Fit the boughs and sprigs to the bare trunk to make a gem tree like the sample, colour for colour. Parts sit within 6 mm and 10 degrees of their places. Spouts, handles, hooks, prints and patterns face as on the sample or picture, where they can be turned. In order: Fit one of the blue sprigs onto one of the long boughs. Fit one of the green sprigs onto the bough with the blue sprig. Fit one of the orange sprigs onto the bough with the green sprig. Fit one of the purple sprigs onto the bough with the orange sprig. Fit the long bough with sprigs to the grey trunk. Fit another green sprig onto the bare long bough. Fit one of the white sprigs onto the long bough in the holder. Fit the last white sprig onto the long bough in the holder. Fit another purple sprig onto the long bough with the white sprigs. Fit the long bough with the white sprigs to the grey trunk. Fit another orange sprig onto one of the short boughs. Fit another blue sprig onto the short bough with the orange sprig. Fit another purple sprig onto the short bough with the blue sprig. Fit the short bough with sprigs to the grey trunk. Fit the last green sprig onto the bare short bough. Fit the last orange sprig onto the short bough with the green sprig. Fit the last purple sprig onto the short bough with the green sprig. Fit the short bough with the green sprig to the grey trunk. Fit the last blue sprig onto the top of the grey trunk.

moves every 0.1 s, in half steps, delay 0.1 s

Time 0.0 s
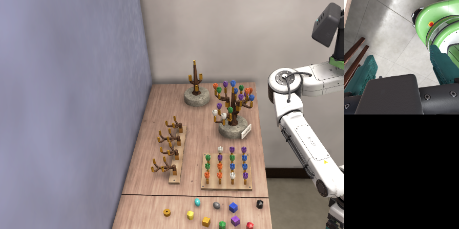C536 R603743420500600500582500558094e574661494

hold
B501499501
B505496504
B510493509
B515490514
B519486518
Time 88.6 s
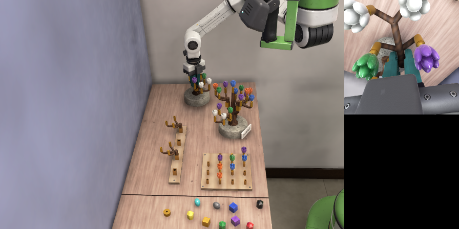C536 R509747643500600500411500454014e578643647

R513496538500538500500
R513496538500538500500
R511496538500538500500e515510506
R509496538500536500500e523520509
R508498527498528500500
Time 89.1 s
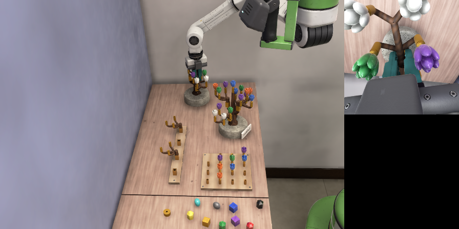C536 R512746652500600500401500484014e583645648

R507498519500520500500
R505498511500512500500
hold
hold
hold
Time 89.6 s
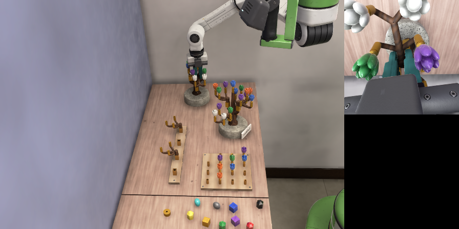C536 R513746655500600500400500494014e584646649

R490508501
R482518502498498500500
R486522502
R494516501
R500516500
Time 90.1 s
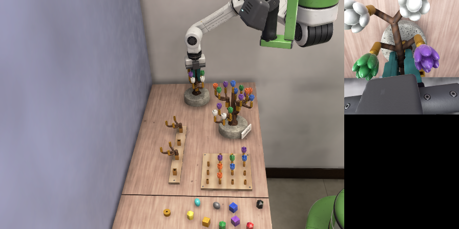C536 R510750655500600499400500493014e581650648

R500518500
R502524500
R500530498
R500530498
R503526496
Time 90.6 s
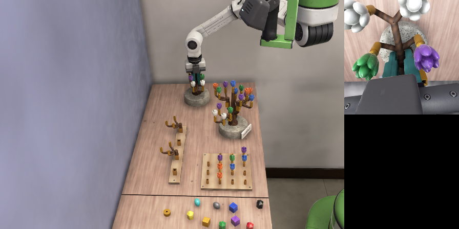C536 R510756656500600500400500493014e580654647

R503516496
hold
hold
R503506496
R501500496500500500513
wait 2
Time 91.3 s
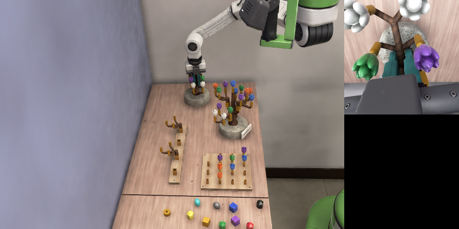C536 R510757655500600500400500493014e580654647

hold
R502498500
hold
R500494502
R500474500
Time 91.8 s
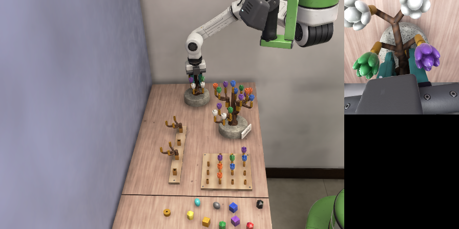C536 R510756655500600500400500493027e580654647

R500446500500500500505
R500416500
R500398498
R499390492
R498390482
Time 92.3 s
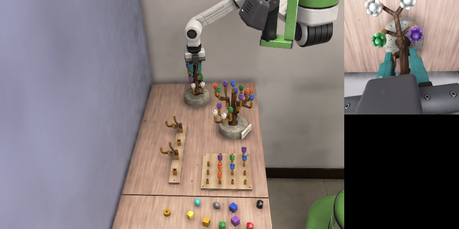C536 R510735654499600500400499493032e584639648

R493396463
R492408442
R492430422
R491452406
R492476394
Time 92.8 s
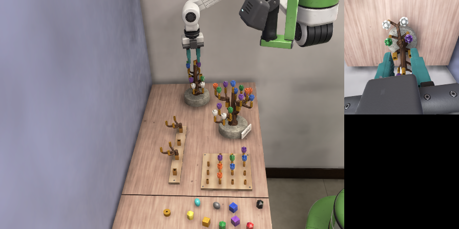C536 R508713635500600500400500493032e584622645

R495494390498498500500
R497506403498492500500
R499512417500484498500
R500514439500474500500
R502512456500466500500
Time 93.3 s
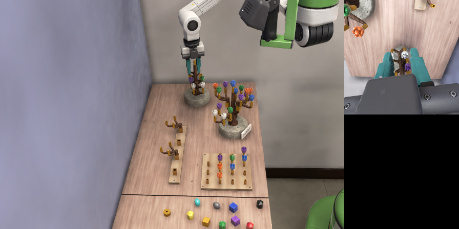C536 R508715614500600500402500482032e577619642

R503510466500462500500
R501510466500460500500
R501510466500462500500
R503510466500462500500
R502510468500462500500
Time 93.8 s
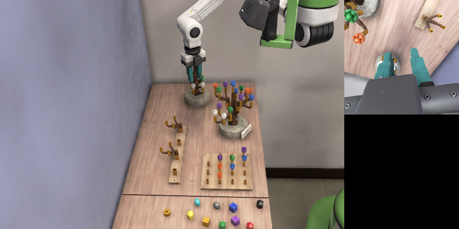C536 R508718604500600500416500446032e573621640

R502512468500460500500
R503512466498460500500
R503512466500462500500
R502512468500462500500
R503514466500462500500
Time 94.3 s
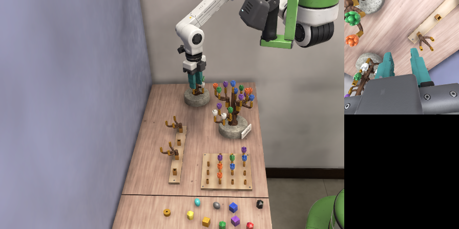C536 R509721597500600500438500422032e568624639

R502514468500462500500
R504512468500462500500
R504512468500462500500
R502514468500462500500
R502514468500462500500
